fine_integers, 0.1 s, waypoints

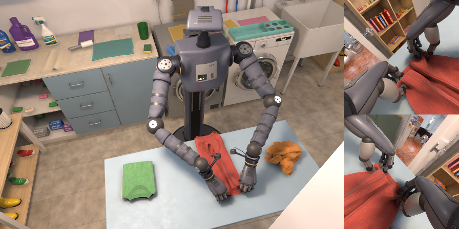R 662 -88 17, -2 14 -99, 90 44 5, 7, tips 17 42 120, 20 61 123, 4 66 124, -13 65 122, -28 68 109. L 654 28 16, -1 -14 -99, -92 39 -5, 8, tips 17 -41 120, 20 -62 123, 4 -66 124, -13 -66 122, -28 -68 110. Base. Camera 1116 -384 1237, -65 11 -75, 23 97 -6
66157,-8772,1724,-16063,-25867,-1740,690,1704,4157,12003,2026,6094,12286,425,6599,12367,-1282,6529,12184,-2783,6757,10899,65381,2838,1627,16777,-25429,1740,765,1681,-4128,11967,2031,-6174,12315,415,-6611,12374,-1285,-6589,12167,-2796,-6792,10966,0,0,0

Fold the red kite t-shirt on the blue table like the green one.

65692,-8800,1530,-16052,-25838,-1668,1313,1604,3457,12303,2126,6194,12486,427,6486,12392,-1282,5998,12189,-2783,6357,10899,65095,2858,1615,16644,-25507,1751,1128,1535,-3698,12180,2029,-6213,12432,415,-6381,12425,-1285,-6189,12167,-2796,-6392,10966,-5,0,-2
